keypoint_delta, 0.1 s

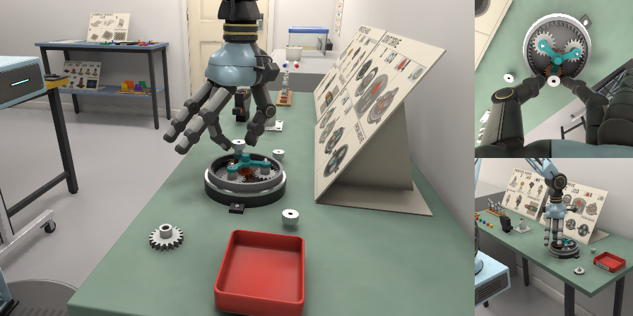R 4 226 614, -1 100 0, -87 -1 -49, 31, tips 0 -28 176, 30 125 157, 0 26 178, -30 125 157. Camera 313, 0 40 92, 100 -1 0

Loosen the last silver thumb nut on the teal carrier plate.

R500502501506500497495500500t500500500i500499500m500500500r500500500
